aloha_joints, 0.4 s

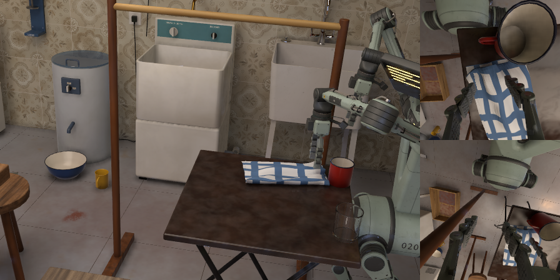R joints 152 30 -108 127 -46 76 -97, 331 -50 942, 14 -2 -99, 0 100 -2, 60. L joints 125 39 -113 116 114 -80 79, 450 115 831, 0 1 -100, -17 99 1, 69. Torso joints 220. Camera 584 1843 1664, 13 -90 -42, -98 -17 6
[2.178, 0.675, -1.976, 2.026, 1.991, -1.392, 1.385, 0.59, 2.646, 0.523, -1.882, 2.212, -0.800, 1.331, -1.693, 0.52, 0.220]

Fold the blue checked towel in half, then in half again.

[2.157, 0.672, -2.011, 2.048, 1.949, -1.353, 1.407, 0.59, 2.646, 0.523, -1.882, 2.212, -0.799, 1.331, -1.693, 0.52, 0.220]
